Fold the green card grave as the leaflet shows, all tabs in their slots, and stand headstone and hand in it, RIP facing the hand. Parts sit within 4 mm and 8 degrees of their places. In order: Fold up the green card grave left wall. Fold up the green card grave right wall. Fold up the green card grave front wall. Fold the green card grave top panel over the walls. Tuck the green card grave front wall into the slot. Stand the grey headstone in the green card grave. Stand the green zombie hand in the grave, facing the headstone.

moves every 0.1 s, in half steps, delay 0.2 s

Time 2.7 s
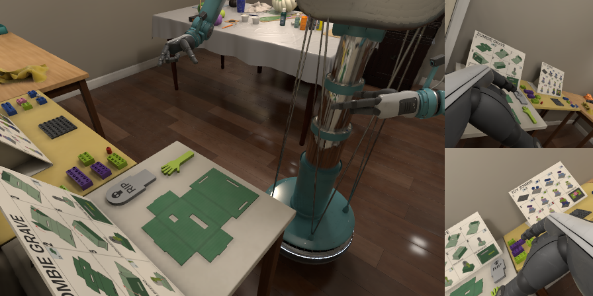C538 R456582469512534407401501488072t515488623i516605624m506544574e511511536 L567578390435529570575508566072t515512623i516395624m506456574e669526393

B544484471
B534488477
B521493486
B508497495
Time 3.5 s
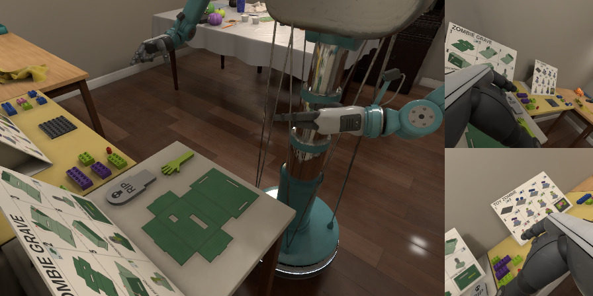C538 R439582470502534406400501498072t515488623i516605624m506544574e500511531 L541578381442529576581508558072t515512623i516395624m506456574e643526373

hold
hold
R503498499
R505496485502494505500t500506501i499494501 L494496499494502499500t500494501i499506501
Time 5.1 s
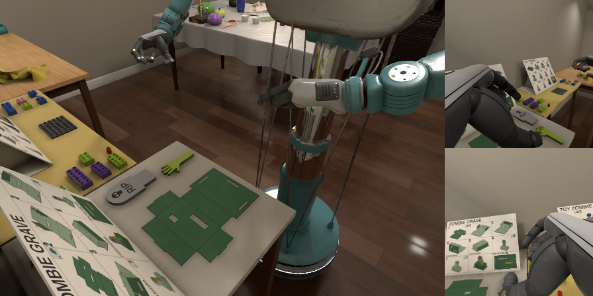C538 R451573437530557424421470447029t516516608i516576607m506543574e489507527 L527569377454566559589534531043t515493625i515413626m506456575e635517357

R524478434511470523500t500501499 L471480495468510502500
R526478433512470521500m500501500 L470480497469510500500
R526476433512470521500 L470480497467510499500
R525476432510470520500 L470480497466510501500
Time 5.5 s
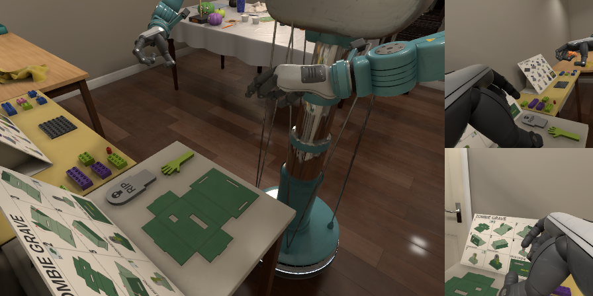C538 R457569423535568436440464429028t516517607i516577607m506543575e481504521 L521566376457578545590540515044t515493625i515413625m506456574e627509347

R525478432510470520500 L470480497468512502500
R526478433512470521500 L472482498469512500500
R526478433511470523500 L470482497469510500500
R525476432511470523500 L471482495467510499500
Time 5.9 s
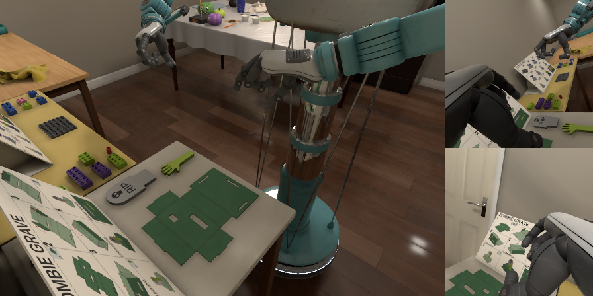C538 R463564409536578449463462415029t516517607i516577607m506544574e471499511 L515562375459587529590543498044t515493625i515413625m506456574e614496338

R527476431510470520500 L473482496467510499500e424426487
R527478431510472520500 L473482496467512499500e427430495
R529478432512470521500 L470482497467512499500e432436502
R526478433511470523500 L470484497469510500500e435446510
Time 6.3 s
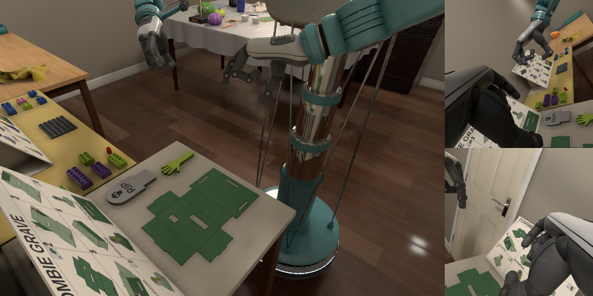C538 R468560395533587463487465407029t516517607i516577607m506544574e462492496 L509558373461591511589541481044t515493625i515413625m506456574e599481335

R526478433511470523500 L472484498469510500500e446448511
R529478432511470523500 L472482498466510501500e450460516
R529478432512470521500 L472482498466510501500e454464517
R527478431511472523500 L472484498469512500500e461466516
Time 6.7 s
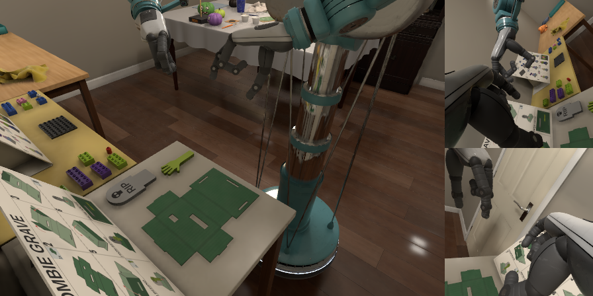C538 R474556382524594476513472405029t516517607i516577607m506544574e457481476 L503555371460591492587535466044t515493625i515413625m506456574e588471337

R528480434511472523500 L473484496469512500500e459470520
R529478432511470523500 L473484496467510499500e463472520
R529478432512470521500 L470482497466510501500e465476521
R529480432512470521500 L472484498468510502500e467480522
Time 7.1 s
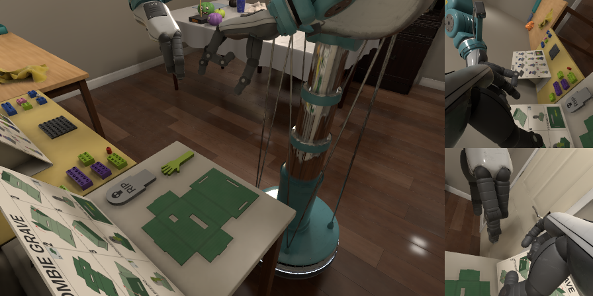C538 R479552368513598487537484409029t516517607i516577607m506544574e460471456 L497551370459587474584525451044t515493625i515413625m506456574e580465341

R531480433511470523500 L472486498468510502500e469478523
R531480433509470522500 L472486498469510500500e472484522
R530482434509472522500 L472484498469510500500e474488521
R528482434511472523500 L475486497470510501500
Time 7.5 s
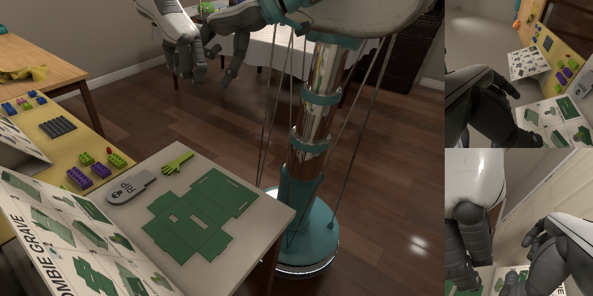C538 R485548354498600497558498418029t516517607i516577607m506544574e470467437 L491548368455579458579513441044t515493625i515413625m506456574e573461345

R526480437510474520500 L477488497475508501500
R525486450507478517500 L484492497482506500500
R517490466505486512500e561526461 L490494497487504500500e500508500
R506494483503492508500e534518481 Le508514493
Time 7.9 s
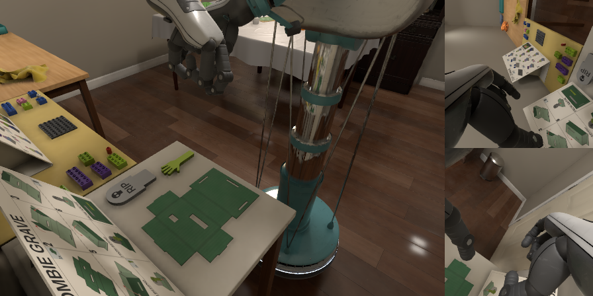C538 R490544342484599502571513431029t516517607i516577607m506544574e486469421 L486545367452570447576502435044t515493625i515413625m506456574e568458350

R500500496501498503500e512506495
hold
L499500502
hold
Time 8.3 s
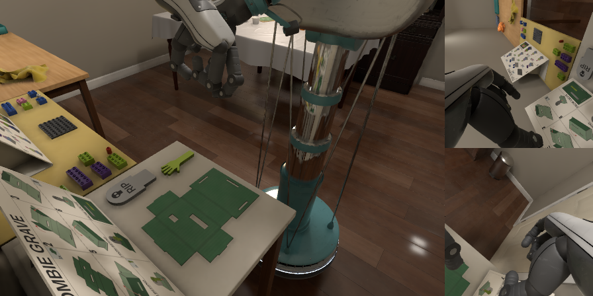C538 R491544340481598503573516434029t516517607i516577607m506544574e491472419 L485545367452568445575500434044t515493625i515413625m506456574e569459349

hold
hold
R500504500 L500504500e504510495
R500510500e497510501 L500510500e512526490
R500518500e497520501 L500518500e516540486
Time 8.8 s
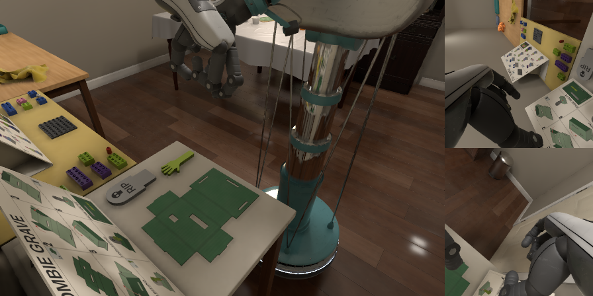C538 R491544340481598502573516434029t516517607i516577607m506544574e491472419 L485545367452568445575500434044t515493625i515413625m506456574e569460348

R501524498e497526501 L500526500e515548487
R500532500e496532500 L500532500e512554488
R498538499e496538500 L500540500e512560488
R498544499e496544500 L500544500e512566488
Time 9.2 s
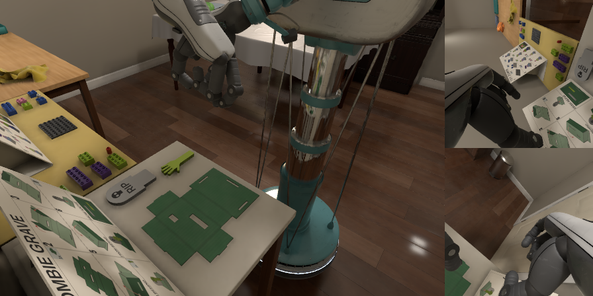C538 R491549340481598503573516434029t516517607i516577607m506544574e490477419 L485550367452568445575500434044t515493625i515413625m506456574e572470346

R500552500e496550500 L500552500e512572490
R500556500e497552501 L498554499e511574492
R500552500e496548498 L500552500e510568494
R500544500e494542499 L501544498e508558493
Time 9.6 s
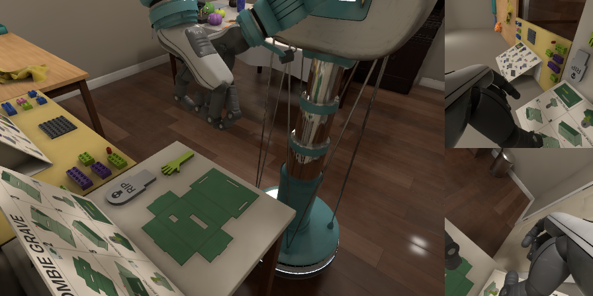C538 R491560340481598503573516433029t516517607i516577607m506544574e489487419 L485561367452568445575500434044t515493625i515413625m506456574e574484344

R500542500e491540500 L500542500e506554492
R500542500e490540502 L499542502e505556494
R500540500e490538502 L500540500e505552494
R500538500e491536500 L500538500e505548494
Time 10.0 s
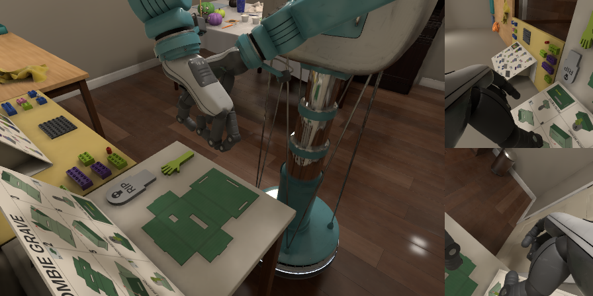C538 R491569340481598503573516434029t516517607i516577607m506544574e488496419 L485570367452568445575500434044t515493625i515413625m506456574e576496342

R500538500e491536500 L500538500e504548493
R500540500e489538499 L500540500e504550493
R500542500e489540499 L500542500e504554493
R500544500e489540499 L500544500e504556493
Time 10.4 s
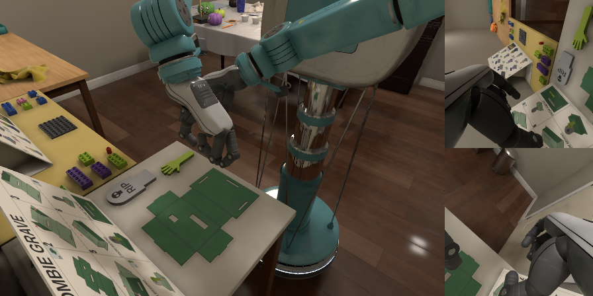C538 R491577340481598502573516434029t516517607i516577607m506544574e486504419 L485578367452568445575500434044t515493625i515413625m506456574e577507341

R500542500e489538499 L500542500e504554493
R500540500e489538499 L500540500e504552493
R500540500e489538499 L500540500e504552493
R500542500e489538499 L500542500e504552493
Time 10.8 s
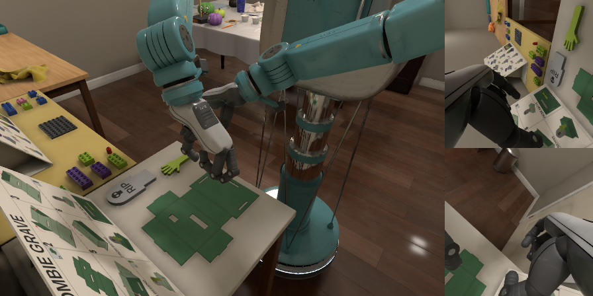C538 R491586340481598503573516434029t516517607i516577607m506544574e483512419 L485587367452568445575500434044t515493625i515413625m506456574e577518340

R500542500e489538499 L500542500e502552492
R500540500e487538498 L500540500e502552492
R500540500e487538498 L500540500e502552492
R500540500e487536498 L500540500e502552492
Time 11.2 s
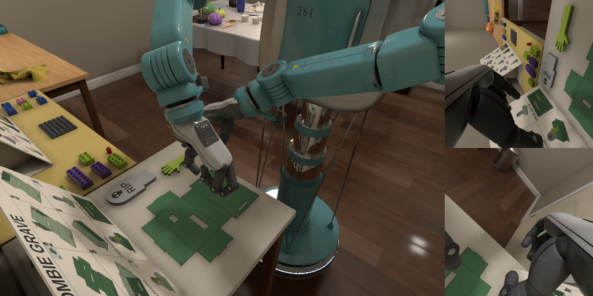C538 R491595340481598503573516434029t516517607i516577607m506544574e481520419 L485596367452568445575500434044t515493625i515413625m506456574e578529338

R500540500e487536498 L500540500e502552492
R500540500e487536498 L500540500e502552492
R500538500e486536497 L500540500e502552492
R500542500e486538497 L500542500e502556492
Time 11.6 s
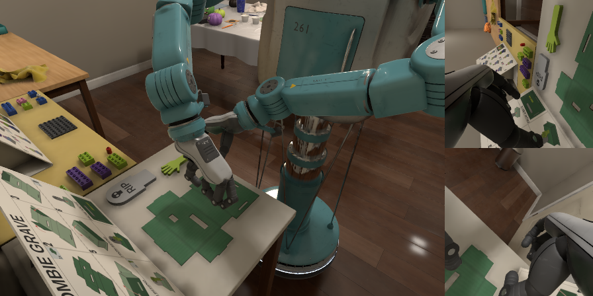C538 R491603339481598503573516434029t516517607i516577607m506544574e478528419 L485604367452568445575500434044t515493625i515413625m506456574e578540337

R500544500e486540497 L500544500e502560492
R500544500e486538497 L500544500e502560492
R500540500e486536497 L500542500e502558492
R500540500e486536497 L500540500e502556492
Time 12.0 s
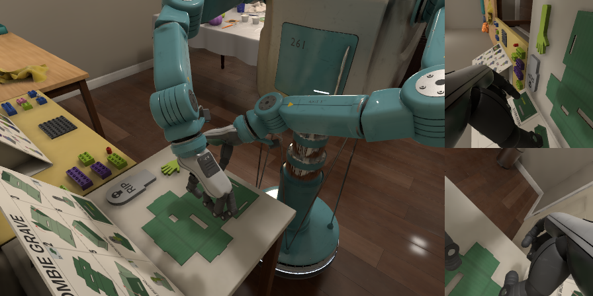C538 R491612339481598502573516433029t516517607i516577607m506544574e475536418 L485613367452568445575500434044t515493625i515413625m506456574e579552335

R500542500e486538497 L500540500e502558492
R498542499e484538497 L500542500e502560492
R500542500e484538497 L498542499e502562492
R500540500e484536497 L500542500e502562492
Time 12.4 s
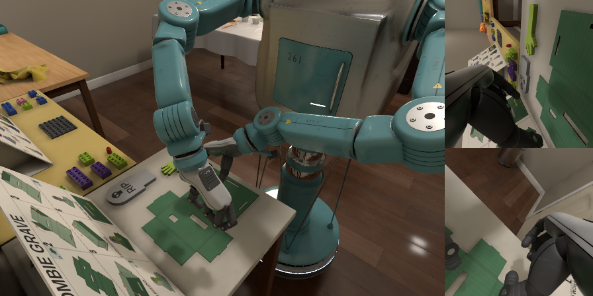C538 R491621339481598502573516433029t516517607i516577607m506544574e472543418 L485622367452568445575500434044t515493625i515413625m506456574e579564334

R500542500e484536497 L500542500e504564493
R499540502e482534496 L500540500e505566494
R500534500e482530496 L500534500e504564493
R502528501e482526496 L500526500e502556492
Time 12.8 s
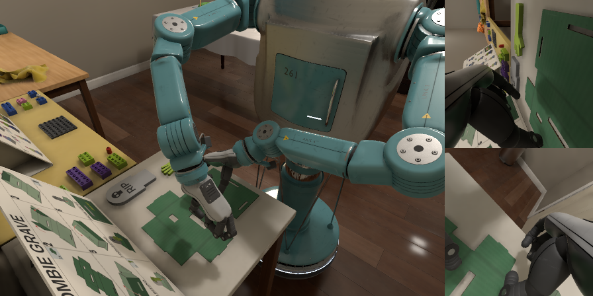C538 R491629339481598502573516433029t516517607i516577607m506544574e468551417 L485631367452568445575500434044t515493625i515413625m506456574e580577332

R500520500e487520498 L500520500e504546497
R500512500e492512498 L500512500e506536501
Le506524505
R502502501
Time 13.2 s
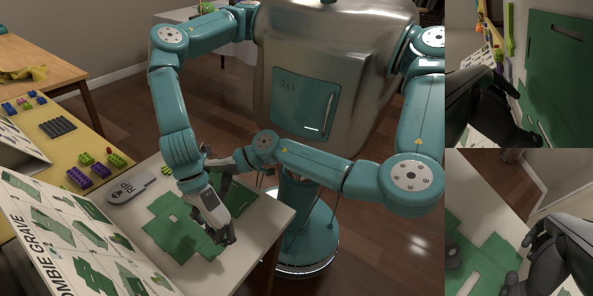C538 R491634339481598502573515433029t516517607i516577607m506544574e465555416 L485635367452568445575500434044t515493625i515413625m506456574e580587331

hold
hold
hold
R504516497504500495500 L502512501
R509530495509500491500 L503522504
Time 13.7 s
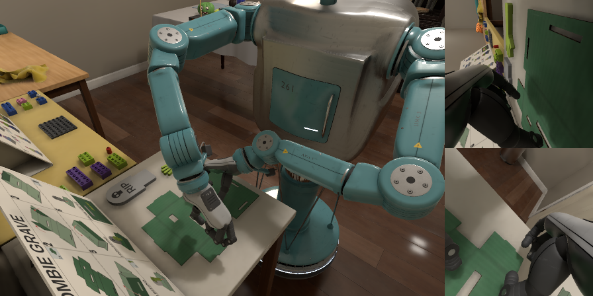C538 R491634340481598502573516433029t516517607i516577607m506544574e465555416 L485635367452568445575500434044t515493625i515413625m506456574e581589332

R512536495512498490500 L504526502
R510530494511498492500 L502522501
R506518496 L503522499
R503508499 L503520499
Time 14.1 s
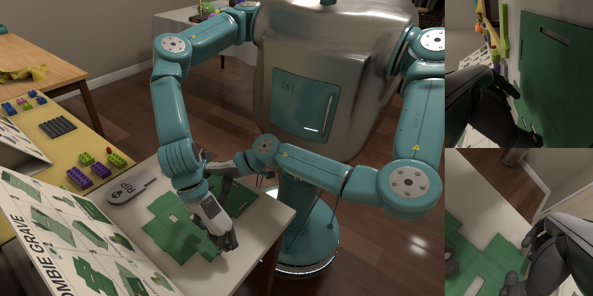C538 R493639339487599509574516435029t516517607i516577607m506544574e470562413 L486639368452568445575500434044t515493625i515413625m506456574e582591333

L505524498
L506530496t503500500
L507534495t505500500i503500500
L507536495500500496500t507500500
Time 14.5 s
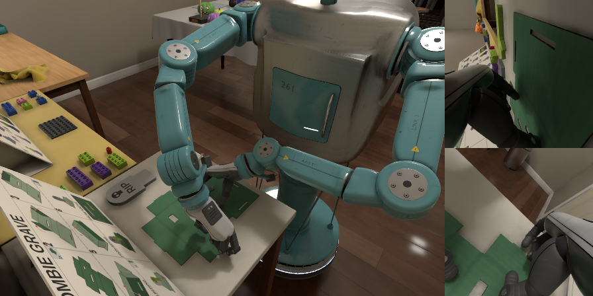C538 R493641339488599510575516435029t516517607i516577607m506544574e471563413 L486641368451567445575501434044t511494624i512413625m506456574e583593334

L507536495t509501501i505501501
Lt510501501
R498502499501500498500 Lt512501501
Lt513501501i506502501
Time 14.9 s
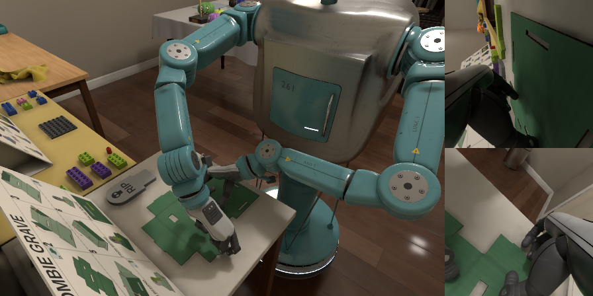C538 R494641339488599510575516435029t516517607i516577607m506544574e471563413 L486641368449566444575502434044t509493624i512412625m506456574e584594334

Lt514501501i507502501
R498504495 Lt515501500
R500508491500502500500 L504530495t517501500i508502501
R502514492 L504528495
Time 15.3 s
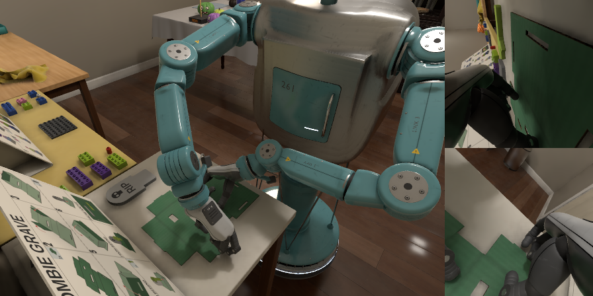C538 R494641339488599510575515435029t516517607i516577607m506544574e471564412 L486641368449566444575502434044t509493624i512412625m506456574e584594334

R498518495 Lt518501500i508502501
R496518500 L507530495t518500500i508502501
R495510502 L510532494t518500500
R489506508i500500501 L512532493i508503501
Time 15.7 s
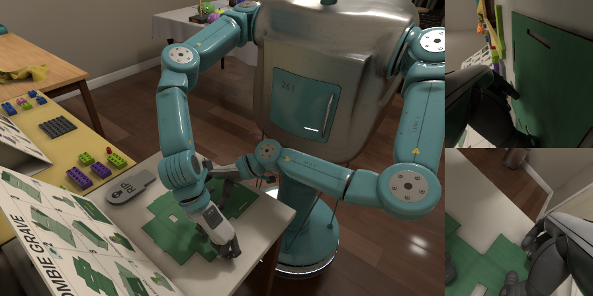C538 R494643338489599510574515435028t516517607i516577607m506544574e472566412 L486640368449566444575502434045t512494624i514412625m506456574e583594334

R483506512 L512532493
R483504512
R485502508 L512534495i507506501
R488498507i500495500 Lt515503500i506507501
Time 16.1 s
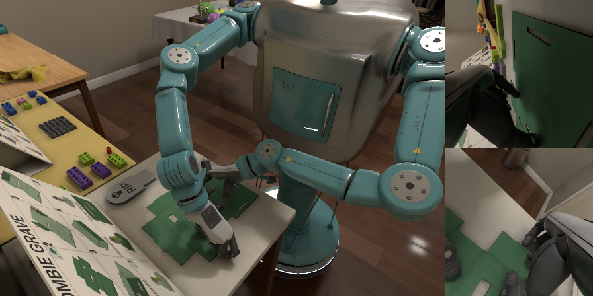C538 R493643339489599509574514435030t516517607i516580607m506544574e470565413 L486640367449566444575501434044t513491624i515410625m506456574e584593334

R488494505i500493500 Lt515504501i506508501
R488490505i501491499
R488486505i501490498 L508534497t515505501i506509501
R486484506i501488498 Li506509501
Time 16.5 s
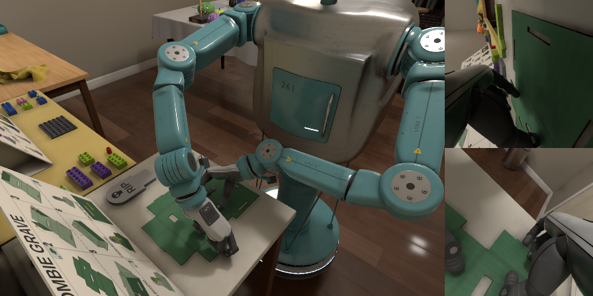C538 R492642340489599510574515435031t516517607i515583609m506544574e469564414 L487640367449566444575502434043t513491624i516410625m506456574e584593334

R482482509i502487497 L506534496t507501500i502506501
R478480514i502486497 L505534498t504494499i501508500m500500498
R472482520i502486497 Lt504488499i501514500m500500497
R465488525i502487497 Lt505485499i503516500m500500497
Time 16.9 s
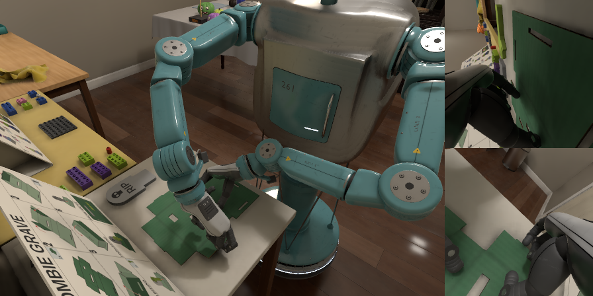C538 R491637340489599509574515435031t516517607i515582608m506544574e467560415 L486640368449566444575502434043t511492625i514411625m506456574e584594334

R460496532i502489498 L503528495t506489500i504514500m500500497
R461506534i501493500 L503528495t506496500i503510500m500500497
R464514532i500499502 Lt506502501i503507501m500500497
R469518527i499502503 Lt506503501i503504501m500500497
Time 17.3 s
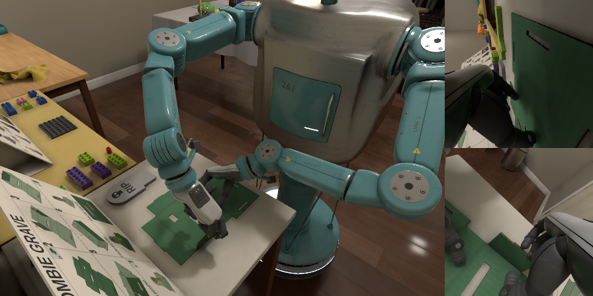C538 R485633345489599509574515434024t516517607i518568604m506544574e461557421 L486641368449566445574502433035t509485624i512414625m506456570e584594334

R470524525i499504503 Lt506504501i503503501m500500497
R474528521i498506503 Lt506505501i503502501m500500499
R480530514i498507502 Lt506506500i503501500m500500501
R487530509i498507502 Lm500500503
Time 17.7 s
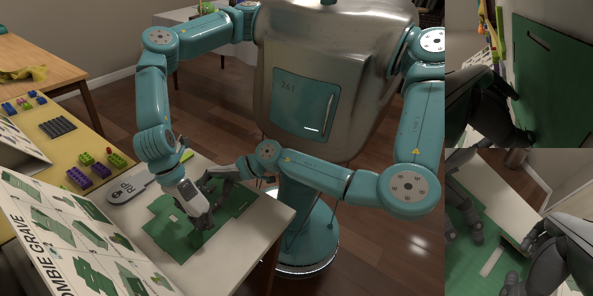C538 R479636351489599510574515435025t516517607i517569606m506544574e458559425 L486641368449566445575503433035t509485624i512414625m506456567e584594334

R491530505i499506501 Lt506507500m500500503
R495522502 Li503501501m500500503
Ri499504501 Lt506506501i503501501m500500503
Li503501501
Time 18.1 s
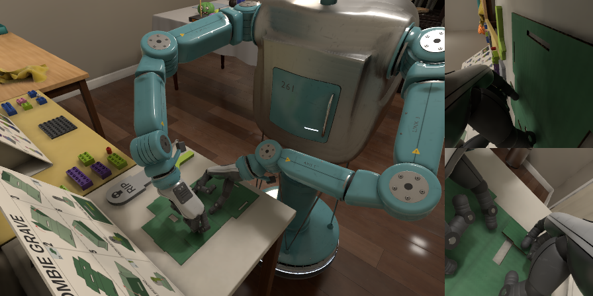C538 R477641353489599510574515435028t516517607i516575607m506544574e458562426 L486641368449566445575502433038t509487623i512413625m506456570e584594334

R497512501
Ri499504502 Lm500500501
R497512501
Ri499505503
Ri498505503
R498504499
R498492499i498506504
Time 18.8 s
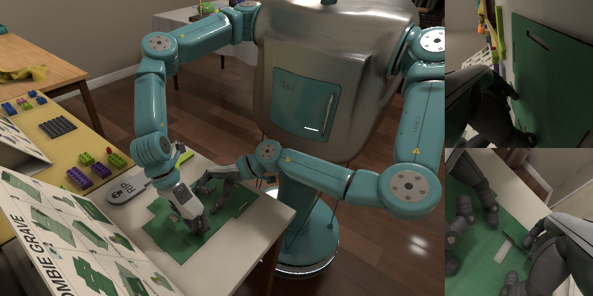C538 R477642353489599509574514434028t516517607i516576606m506544574e458562426 L486641368449566445575502433039t509488624i512413625m506456573e584594334

R502478496
R505464494
R504454493i499500500 Lm500500501
R496448498i500498499
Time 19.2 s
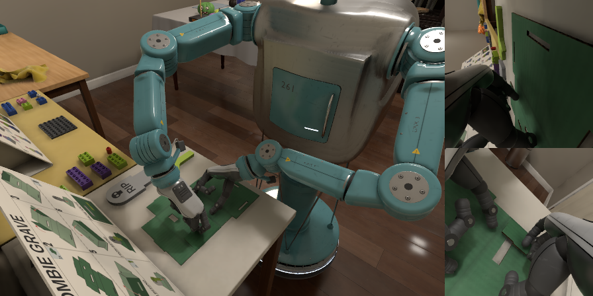C538 R477638353489599510574515435031t516517607i515581610m506544574e457559426 L486641368449566445575502433039t509489624i512413625m506456573e584594334

R488456507497500496500i500497498
R475476519492500489500i501496498
R460494532485500481500
R443506548479500474500
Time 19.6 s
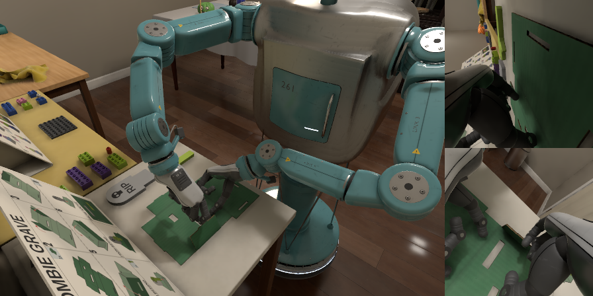C538 R477628353490599508574513435030t516517607i515580609m506544574e454555431 L486641368449566445575502433039t509489624i512413625m506456573e584594334

R431518560477500473500
R426536564479500474500
R440550551485500481500
R464558529
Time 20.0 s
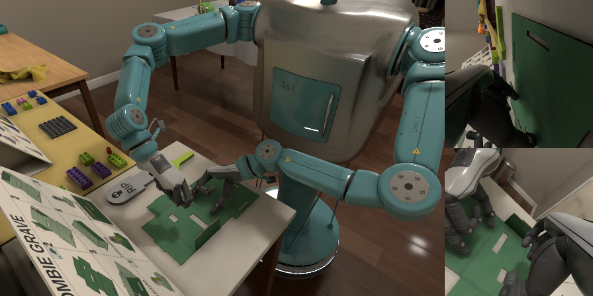C538 R465630363507600494575491434029t516517607i516577608m506544574e447565449 L486641368449566445575502433039t509489624i512413625m506456573e584594334

R484548510
R496526500500500500500
hold
hold
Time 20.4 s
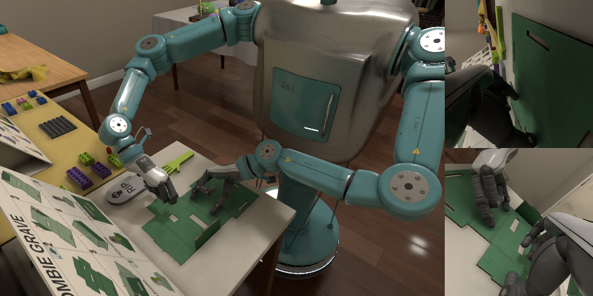C538 R459640369513598489574483435029t516517607i516577608m506544574e448572451 L486641368449566445575502433039t509489624i512413625m506456573e584594334

hold
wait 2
R497504496
hold
hold
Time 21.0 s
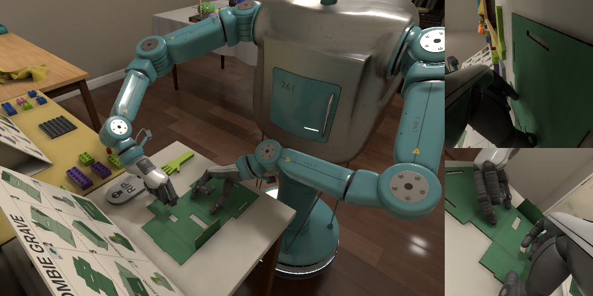C538 R459640369513598489574483435029t516517607i516577608m506544574e448572451 L486641368449566445575502433039t509489624i512413625m506456573e584594334

hold
R492508507
R487514514
R488520512
R496522505
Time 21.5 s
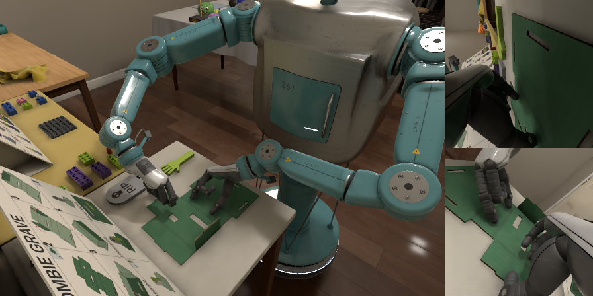C538 R458641370513598488574483435029t516517607i516577608m506544574e448572452 L486641368449566445575502433039t509489624i512413625m506456573e584594334

R502516496 L502528496
R504508493 L499528497
R510508489 L498528499
R512508488t500499500 L497528501
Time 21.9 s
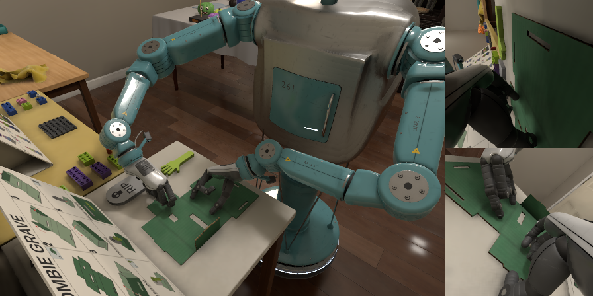C538 R457643370513599489574483435028t516517606i516577608m506544574e448573452 L486641368449566445575503433040t509490624i512415625m506456573e583594334

R512504488
R512500490
R511494492t500502500
R511490492t499503499
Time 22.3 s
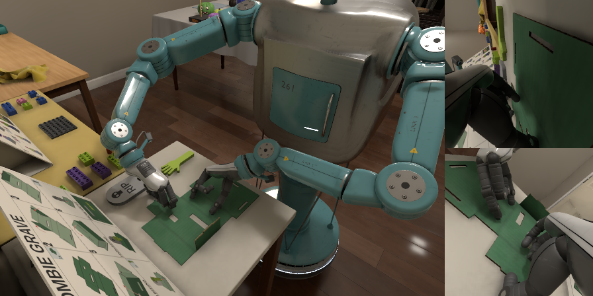C538 R458643369512599489574484434032t516514607i516577608m506544574e448573451 L485641369449566445575503433041t509493624i513418625m506456573e583594335

R512484490t500504499 L504530495
R512482490t500505498 L505530494
R513478486t500506497 L506530492
R520476483t500507497 L509530491
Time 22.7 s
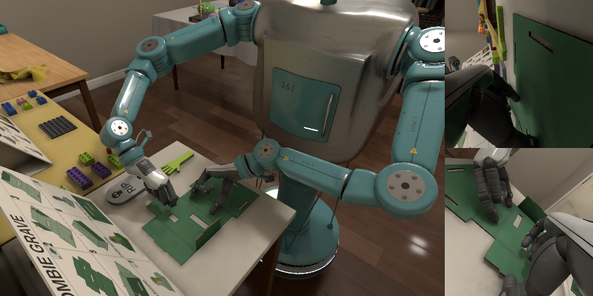C538 R459640369512599489574483434032t516513608i516577608m506544574e448571451 L485641369449566445575503434041t509493624i513417625m506456573e583594335

R527478477t500507496 L509530491
R530482475 L509530491
R535488470
R537500469
